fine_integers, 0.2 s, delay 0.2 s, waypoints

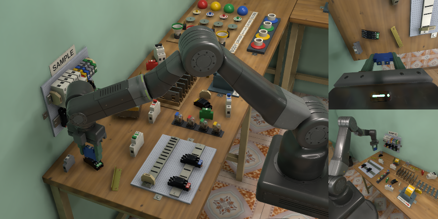R 673 264 120, 0 0 -100, -99 10 0, 51. Base. Camera 62 1037 1058, 32 -71 -63, -92 -39 -3
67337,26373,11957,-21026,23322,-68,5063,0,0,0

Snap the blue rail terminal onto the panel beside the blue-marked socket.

64437,23575,14266,-21007,23353,50,4076,-47,12,1
